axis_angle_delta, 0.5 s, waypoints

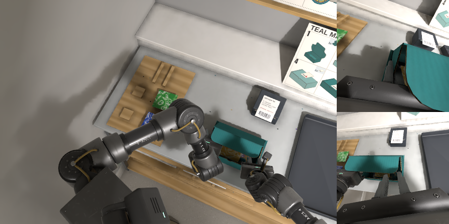R 557 -84 216, 55 39 -74, 57 -82 -1, 24. L 569 124 111, 76 29 -59, 38 -92 4, 2. Base. Camera 69 -204 1574, 27 33 -90, 70 -71 -5

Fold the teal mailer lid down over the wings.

right position: 2.4 7.9 -1.0; rotation: -0.24 0.03 0.97 2.1
left position: 0.1 0.1 -0.1; rotation: -0.35 0.56 0.75 0.2; gripper: 0.0
base: 0.0 0.0 0.0
